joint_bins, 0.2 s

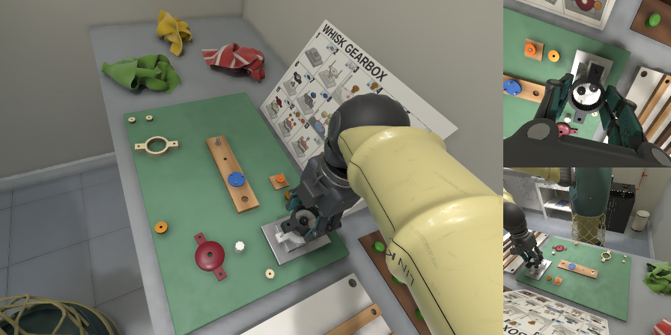R joints 123 49 47 100 109 71 60, 764 -327 934, 1 0 -100, -35 -94 0, 56. Torso joints 587. Base. Camera 498 -362 1361, 49 35 -80, 70 -71 12

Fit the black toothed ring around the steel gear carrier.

127 128 127 128 127 127 128 113 128 128 128 128
